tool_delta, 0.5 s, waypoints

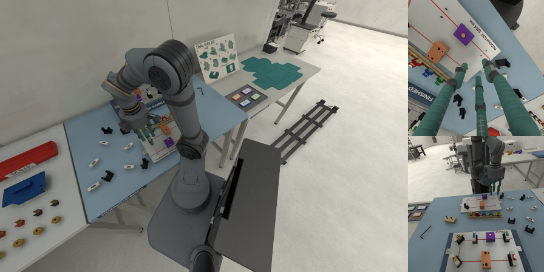R -272 556 383, 0 100 1, 57 1 -82, 44. Base. Camera 663, 0 81 58, 100 0 0

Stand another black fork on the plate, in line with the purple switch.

R418564532499500563500 B500500500
